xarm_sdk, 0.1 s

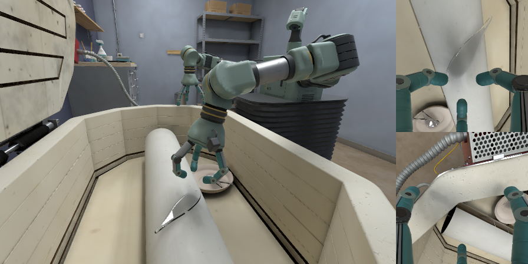R 519 -158 375, 0 0 -100, 0 100 0, 142, tips 0 -82 147, 71 41 147, -71 41 147. L 652 460 297, 30 4 -95, 90 31 30, 48, tips 0 32 133, 28 -16 133, -27 -16 132. Camera 751 852 555, -25 -91 -33, -96 26 1
right.set_servo_cartesian([519.4, -157.6, 375.2, -179.9, -0.1, 179.9])
right.set_gripper_position(850)
right.move_thumb(0.0, -81.8, 146.7)
right.move_index(70.7, 40.8, 146.7)
right.move_middle(-70.7, 40.8, 146.7)
left.set_servo_cartesian([652.4, 460.4, 296.8, 162.6, 3.2, 107.9])
left.set_gripper_position(288)
left.move_thumb(0.0, 32.3, 132.8)
left.move_index(27.9, -16.0, 132.9)
left.move_middle(-27.4, -16.0, 132.2)

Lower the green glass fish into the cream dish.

left.set_servo_cartesian([652.0, 460.2, 296.7, 162.6, 3.2, 107.9])
left.set_gripper_position(296)
left.move_thumb(0.0, 37.7, 135.2)
left.move_index(28.4, -16.0, 132.9)
left.move_middle(-27.8, -16.2, 132.0)
